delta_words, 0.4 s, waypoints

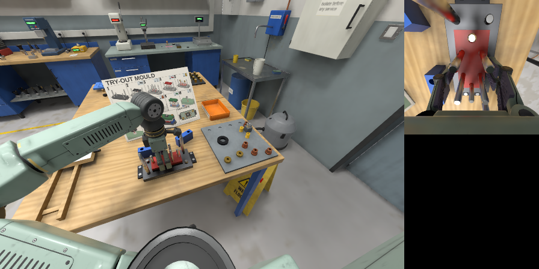R -156 447 339, 0 100 1, 33 1 -94, 66. Base. Camera 495, 0 68 74, 100 0 0

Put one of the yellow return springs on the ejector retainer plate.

R up 21 near 1 close 1 B500500500
